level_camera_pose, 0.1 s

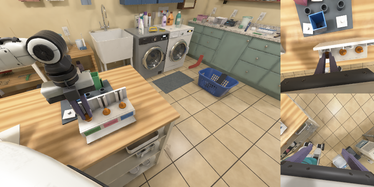R 348 146 84, 0 100 0, 92 0 -39, 128. L -211 351 254, 0 100 0, 87 0 49, 14. Head 23 43. Camera 469, 0 68 73, 100 0 0
R587536271500600500592500461128 L447588314500600500587500549014 E500500

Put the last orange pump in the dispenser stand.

L447591314500600500587500549007
